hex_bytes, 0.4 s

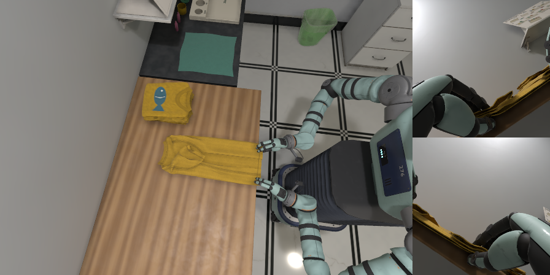R 236 901 282, -83 51 -23, -54 -84 7, 7, tips 13 35 105, 18 52 106, 4 56 106. L 218 900 149, -74 50 45, 53 84 -7, 9, tips 12 -33 104, 18 -52 106, 3 -56 106. Base. Camera 901, 0 93 36, 100 0 0

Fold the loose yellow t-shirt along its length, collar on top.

800800800800800800FFF82B97A7287E76F87868007647C2800800800800800800FFF8007C38038017F4800800800800800800800
